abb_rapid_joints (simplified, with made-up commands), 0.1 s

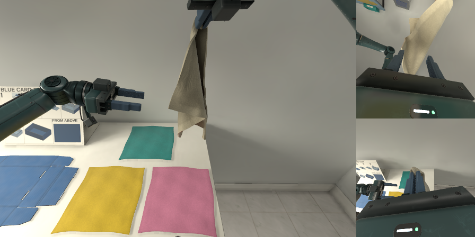R joints 109 26 -62 102 63 -95 -123, 512 -53 1342, 82 19 -54, 24 -97 1, 4. L joints 67 52 -58 92 145 -58 -68, 506 113 1150, 5 -98 -18, 100 5 0, 59. Torso joints 420. Base. Head 0 35. Camera 117 0 1364, 81 0 -58, 0 -100 0
T_ROB_R: MoveAbsJ [109.0,25.6,-61.6,102.2,63.4,-95.1,-123.4], v10, fine, tool0;
T_ROB_R: g_MoveTo 3.7;
T_ROB_L: MoveAbsJ [66.7,52.3,-58.2,91.7,144.7,-57.6,-67.5], v10, fine, tool0;
T_ROB_L: g_MoveTo 59.3;
Set_torso [419.9];
Set_base [0.0,0.0,0.0];
Set_head [-0.1,35.5];

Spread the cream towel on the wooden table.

T_ROB_R: MoveAbsJ [109.0,25.7,-61.5,102.3,63.4,-95.0,-123.4], v10, fine, tool0;
T_ROB_R: g_MoveTo 0.1;
T_ROB_L: MoveAbsJ [67.8,52.8,-58.6,94.1,143.7,-56.6,-65.2], v100, fine, tool0;
T_ROB_L: g_MoveTo 62.3;
Set_base [0.0,0.2,0.0];
